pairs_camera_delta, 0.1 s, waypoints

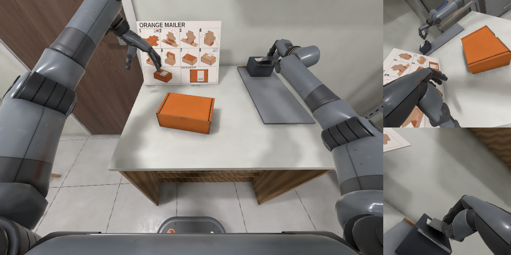R 415 -376 696, 0 -3 100, -2 -100 -3, 0, tips 16 40 123, 24 50 125, 6 53 124, -13 48 121. L -210 -264 580, -14 63 76, -96 9 -26, 96, tips 16 17 120, 29 -109 122, 6 -111 123, -18 -110 119. Base. Head 0 50. Camera 1225, 0 -64 -77

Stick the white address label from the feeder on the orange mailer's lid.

R: position x=+0 y=-41 z=-18 rotation rx=-0.6 ry=-0.1 rz=+0.5 thumb thumb_x=+5 thumb_y=+28 thumb_z=-15 index index_x=-2 index_y=-21 index_z=-10 middle middle_x=+0 middle_y=-11 middle_z=-5 ring ring_x=+0 ring_y=+0 ring_z=+0 | L: position x=+0 y=+0 z=+0 thumb thumb_x=+0 thumb_y=+0 thumb_z=+0 index index_x=+0 index_y=+0 index_z=+0 middle middle_x=+0 middle_y=+0 middle_z=+0 ring ring_x=+0 ring_y=+0 ring_z=+0 | base forward=+1 left=+0 turn_left=+0.0 | head pan=-1.1 tilt=+0.2
